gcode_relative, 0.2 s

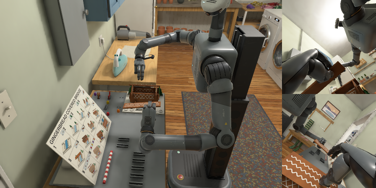R 457 -87 973, -2 55 -84, -1 84 55, 74, tips 17 1 124, 28 92 125, 6 92 125, -13 40 66. L 372 192 963, 0 -99 -17, -1 17 -99, 1, tips 17 -37 123, 24 -55 125, 6 -54 124, -13 -42 57. Base. Camera 346 1065 1638, 8 -82 -56, -100 -9 -1

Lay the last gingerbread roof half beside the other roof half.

T1 G91 G1 X-0.2 Y43.3 Z18.0 A-4.0 B-0.4 C-0.4 S75.3
T2 G91 G1 X0.0 Y0.0 Z0.0 A0.2 B0.0 C-0.1 S0.0
